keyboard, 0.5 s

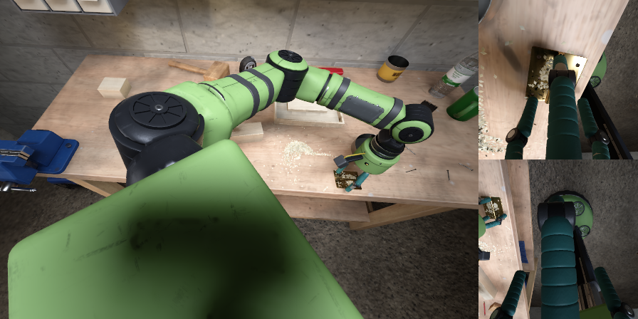R 378 269 6, 0 100 0, 52 0 -85, 102. L 339 526 213, -5 99 -12, 61 -7 -79, 60. Camera 549, 0 88 47, 100 0 0

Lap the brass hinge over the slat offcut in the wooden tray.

L> s1 q1
